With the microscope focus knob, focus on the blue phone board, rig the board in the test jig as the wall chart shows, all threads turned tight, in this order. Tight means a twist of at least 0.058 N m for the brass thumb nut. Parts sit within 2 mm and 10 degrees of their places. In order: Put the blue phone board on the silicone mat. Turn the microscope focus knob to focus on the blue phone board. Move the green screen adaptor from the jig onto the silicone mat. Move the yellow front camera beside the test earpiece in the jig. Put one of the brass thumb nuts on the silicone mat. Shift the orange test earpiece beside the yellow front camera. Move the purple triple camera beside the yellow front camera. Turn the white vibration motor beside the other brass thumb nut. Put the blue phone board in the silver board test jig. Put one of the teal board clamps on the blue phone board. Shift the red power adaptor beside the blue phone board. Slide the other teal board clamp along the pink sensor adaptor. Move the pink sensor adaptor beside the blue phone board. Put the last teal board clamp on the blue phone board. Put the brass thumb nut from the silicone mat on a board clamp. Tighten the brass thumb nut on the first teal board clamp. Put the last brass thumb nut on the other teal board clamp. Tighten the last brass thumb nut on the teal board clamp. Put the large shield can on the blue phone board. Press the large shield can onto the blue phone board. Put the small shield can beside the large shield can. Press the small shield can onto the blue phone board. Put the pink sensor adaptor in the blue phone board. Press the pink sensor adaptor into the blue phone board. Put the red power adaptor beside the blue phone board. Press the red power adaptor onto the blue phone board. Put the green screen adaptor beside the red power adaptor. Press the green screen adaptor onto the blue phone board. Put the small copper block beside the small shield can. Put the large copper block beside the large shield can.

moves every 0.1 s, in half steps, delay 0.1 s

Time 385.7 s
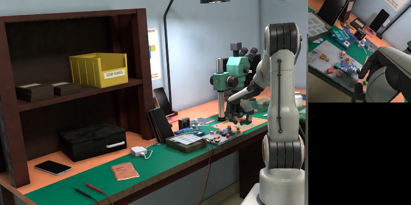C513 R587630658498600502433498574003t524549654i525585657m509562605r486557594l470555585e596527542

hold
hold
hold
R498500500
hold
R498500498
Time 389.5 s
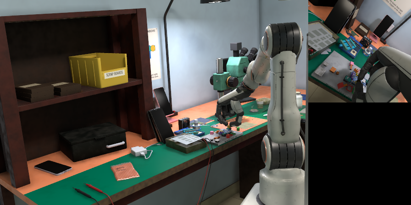C513 R573630652498600501433498574000t524551655i526581657m509564590r486560580l469559573e594526535

R471504485
hold
hold
hold
hold
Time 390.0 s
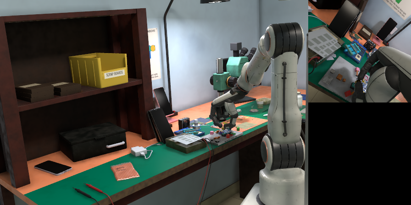C513 R568630650498600502433498574000t524551655i526581657m509564589r486561580l469559572e594526532

R500510500500500498500
R500518502503502497500
R500518500
R500508500
hold
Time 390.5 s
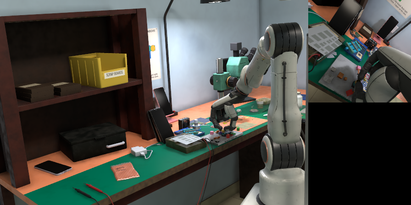C513 R568634650499600502434498575000t525551655i526581657m509564589r486561580l469559572e594526533

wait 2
R500500500
hold
R500502498
R500504498
R500504500
hold
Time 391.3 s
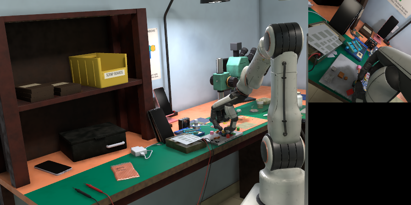C513 R568634650499600503433498575000t525551655i526581657m509564589r486561580l469559572e594526533

R500500500
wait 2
Rt500501499i500500499m500500502r500499501l500500501
Rt500496500i500504500m500500503r500499503l500499502
Rt498495500i501505500m500499504r500499503l501499503
Rt494497500i505503500m500499503r500500503l501499503
Rt490502500i510498500m500500503r500500503
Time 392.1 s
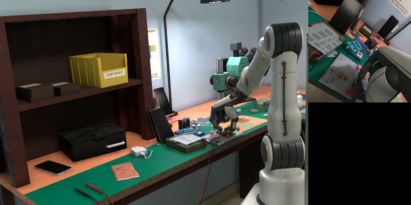C513 R568635650499600503433498575005t524548655i526584657m509564592r486560582l469559574e594526533

Rt489505500i511495500l501500502
Rt493506500i507494500m500500502r500500502
Rt498506500i501495500m500500502l500500502
Rt503506499i497494499r500499501
Rt505506499i496494499m500500501r500499501
